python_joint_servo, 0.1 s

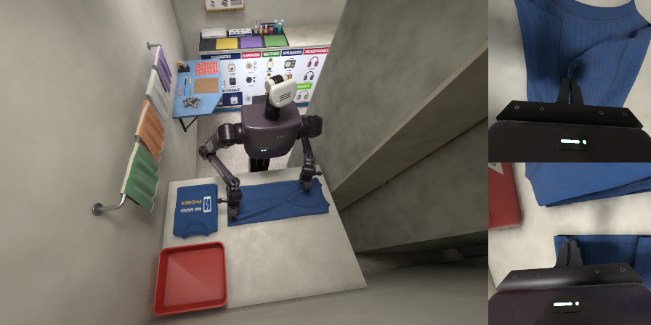R joints -23 32 -22 122 30 -76 99, 376 -276 41, 36 -26 -90, -93 0 -38, 4. L joints -51 9 5 138 -16 -76 111, 241 255 49, 17 9 -98, 99 -1 17, 3. Torso joints 799. Base. Camera 682 -200 1212, -52 5 -85, 12 99 -2
right.servo_j([-0.409, 0.558, -0.378, 2.125, 0.522, -1.319, 1.722])
right.gripper.move(0.004)
left.servo_j([-0.894, 0.162, 0.088, 2.401, -0.286, -1.333, 1.942])
left.gripper.move(0.003)
torso.move(0.799)
base.move(0.000, 0.000, 0.000)

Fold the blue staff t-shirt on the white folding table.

right.servo_j([-0.414, 0.562, -0.380, 2.129, 0.526, -1.317, 1.724])
right.gripper.move(0.005)
left.servo_j([-0.898, 0.158, 0.089, 2.401, -0.288, -1.337, 1.940])
